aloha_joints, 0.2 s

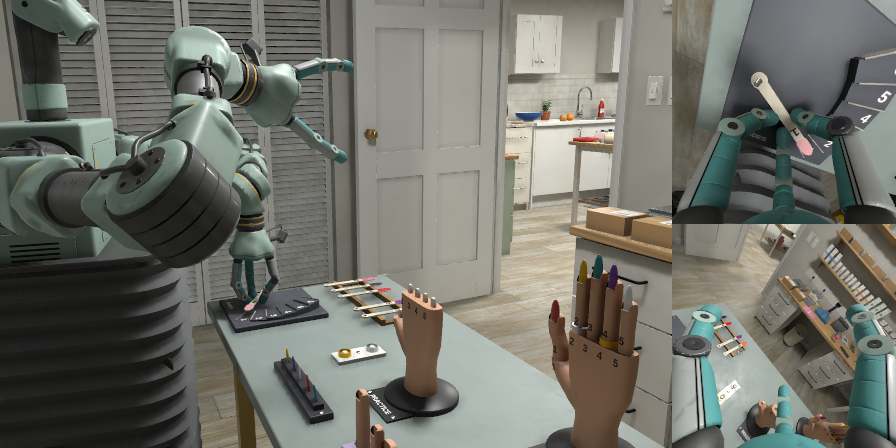R joints 89 58 -47 141 -136 81 -68, 462 -140 1179, 78 56 -29, 61 -78 13, 142, tips 0 -82 147, 71 41 147, -71 41 147. L joints 84 37 -97 132 -133 103 41, 352 133 794, 0 0 -100, 92 -39 0, 15, tips 0 17 147, 13 -8 147, -13 -8 146. Torso joints 273. Base. Camera 295 -1040 1201, 20 96 -21, 98 -21 -3
[1.463, 0.640, -1.701, 2.303, -2.330, 1.796, 0.712, 0.11, 0.000, 0.017, 0.147, 0.013, -0.008, 0.147, -0.013, -0.008, 0.146, 1.553, 1.015, -0.823, 2.462, -2.375, 1.408, -1.192, 1.00, 0.000, -0.082, 0.147, 0.071, 0.041, 0.147, -0.071, 0.041, 0.147, 0.273, 0.000, 0.000, 0.000]

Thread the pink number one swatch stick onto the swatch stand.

[1.453, 0.642, -1.709, 2.304, -2.343, 1.790, 0.716, 0.08, 0.000, 0.015, 0.146, 0.012, -0.006, 0.145, -0.012, -0.006, 0.145, 1.553, 1.015, -0.823, 2.462, -2.375, 1.408, -1.192, 1.00, 0.000, -0.082, 0.147, 0.071, 0.041, 0.147, -0.071, 0.041, 0.147, 0.273, 0.000, 0.000, 0.000]
